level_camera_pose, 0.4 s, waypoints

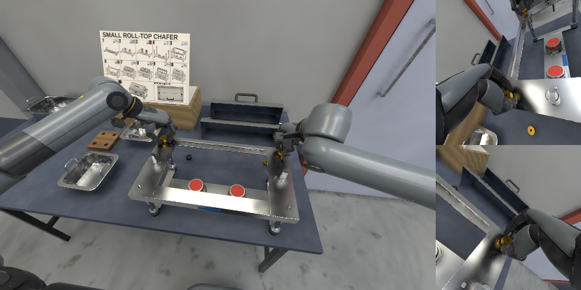R 210 409 382, 0 100 2, 4 -2 100, 22, tips 15 28 123, 25 67 125, 6 67 123, -13 40 62. L -193 415 439, -3 100 -1, -89 -3 -46, 19, tips 20 -30 123, 25 -62 123, 6 -68 123, -13 -41 61. Base. Camera 602, 0 71 70, 100 0 0
R553602345500600502504498600022t500500500i500500500m500500500r500500500 L452604360497600499411497454019t500500500i500500500m500500500r500500500 B500500500

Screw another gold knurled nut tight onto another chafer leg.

R553602346500600502432499573021m500499500 L452605360499600498470497405020i500498501m500499500r500500499
